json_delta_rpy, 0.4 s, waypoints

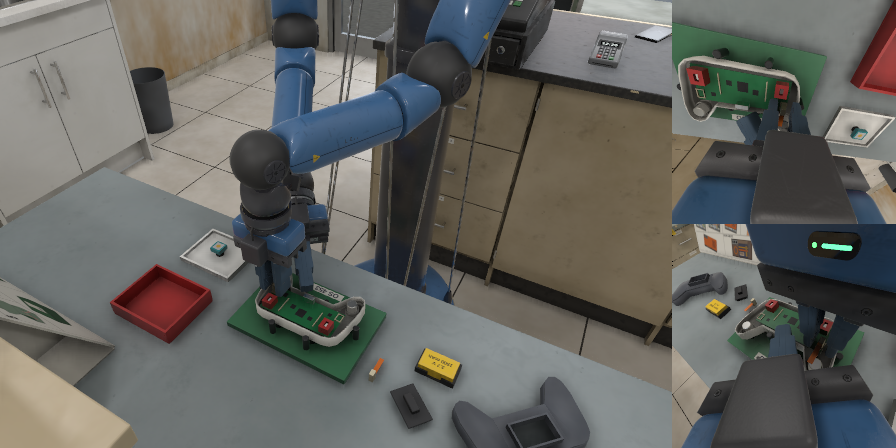R 505 70 921, 70 59 -40, 64 -77 1, 0. L 529 27 920, 0 0 -100, 0 -100 0, 19. Base. Camera 934 371 1472, -67 -38 -64, -50 87 0

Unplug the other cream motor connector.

{"right": {"position": {"x": -0.7, "y": -0.5, "z": -2.4}, "rotation": {"roll": -0.2, "pitch": 0.4, "yaw": 0.1}}, "left": {"position": {"x": 0.2, "y": 0.2, "z": -0.2}, "rotation": {"roll": -0.1, "pitch": -0.2, "yaw": 0.1}, "grip": 0.00}, "base": {"forward": 0.0, "left": -0.1, "turn_left": 0.0}}
